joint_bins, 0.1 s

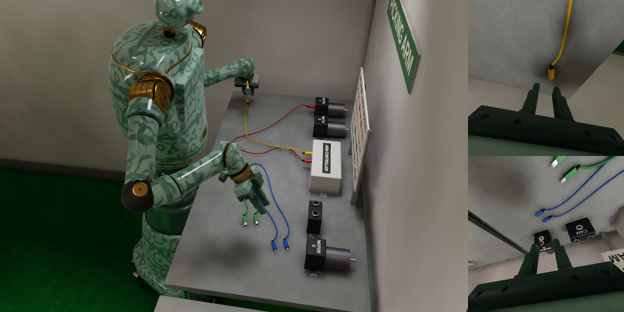R joints 18 67 -31 133 60 -92 89, 420 -333 964, 54 -9 -83, 14 99 -2, 29. L joints -18 18 31 123 44 -122 112, 232 532 863, 2 46 -89, -100 0 -2, 27. Torso joints 381. Base. Camera 522 -1309 1932, -15 77 -62, 98 19 -1

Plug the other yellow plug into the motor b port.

128 128 128 128 128 127 128 67 134 124 129 126 127 117 141 61 128 128 128 128
